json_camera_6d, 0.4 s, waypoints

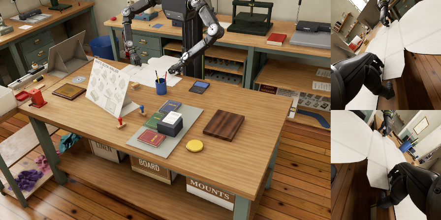R -228 -384 2554, 15 87 47, 50 35 -79, 28, tips 13 11 90, 13 67 91, 5 37 63, -8 34 56, -18 33 50. L 71 -287 2375, -5 80 60, 99 14 -9, 28, tips 12 -12 90, 13 -67 91, 5 -37 63, -8 -33 56, -18 -33 50. Base. Camera 1155, -7 -81 -58
{"right": {"position": [-0.228, -0.384, 2.554], "rotation": [0.854, -0.354, 0.381, 0.498, 0.349, -0.794], "gripper": 0.028, "thumb": [0.013, 0.011, 0.090], "index": [0.013, 0.067, 0.091], "middle": [0.005, 0.037, 0.063], "ring": [-0.008, 0.034, 0.056], "little": [-0.018, 0.033, 0.050]}, "left": {"position": [0.071, -0.287, 2.375], "rotation": [0.156, -0.584, 0.796, 0.986, 0.137, -0.093], "gripper": 0.028, "thumb": [0.012, -0.012, 0.090], "index": [0.013, -0.067, 0.091], "middle": [0.005, -0.037, 0.063], "ring": [-0.008, -0.033, 0.056], "little": [-0.018, -0.033, 0.050]}, "base": [0.000, 0.000, 0.000]}

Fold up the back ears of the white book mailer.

{"right": {"position": [-0.229, -0.381, 2.552], "rotation": [0.854, -0.355, 0.380, 0.498, 0.351, -0.793], "gripper": 0.028, "thumb": [0.013, 0.011, 0.090], "index": [0.013, 0.068, 0.091], "middle": [0.005, 0.037, 0.063], "ring": [-0.008, 0.034, 0.056], "little": [-0.018, 0.033, 0.050]}, "left": {"position": [0.071, -0.282, 2.377], "rotation": [0.156, -0.586, 0.795, 0.986, 0.142, -0.088], "gripper": 0.029, "thumb": [0.014, -0.010, 0.091], "index": [0.013, -0.067, 0.091], "middle": [0.005, -0.037, 0.063], "ring": [-0.008, -0.033, 0.056], "little": [-0.017, -0.033, 0.050]}, "base": [0.000, 0.000, 0.000]}
